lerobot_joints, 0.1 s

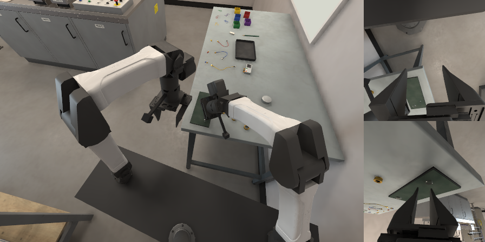R joints 42 38 80 28 90 0, 453 56 882, 43 38 -82, -67 74 0, 25. L joints 23 5 89 87 88 21, 278 186 1020, -4 -2 -100, 3 100 -2, 75. Camera 19 25 1493, 50 20 -84, 36 -93 0
{"right_j1.pos": 42.3, "right_j2.pos": 37.9, "right_j3.pos": 79.8, "right_j4.pos": 27.5, "right_j5.pos": 90.4, "right_j6.pos": 0.3, "right_grip.pos": 33, "left_j1.pos": 22.5, "left_j2.pos": 5.1, "left_j3.pos": 89.5, "left_j4.pos": 86.9, "left_j5.pos": 88.2, "left_j6.pos": 21.0, "left_grip.pos": 100}

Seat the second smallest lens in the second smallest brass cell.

{"right_j1.pos": 43.1, "right_j2.pos": 37.7, "right_j3.pos": 79.8, "right_j4.pos": 27.5, "right_j5.pos": 90.7, "right_j6.pos": 0.5, "right_grip.pos": 33, "left_j1.pos": 22.5, "left_j2.pos": 5.1, "left_j3.pos": 89.5, "left_j4.pos": 86.9, "left_j5.pos": 88.2, "left_j6.pos": 21.0, "left_grip.pos": 100}
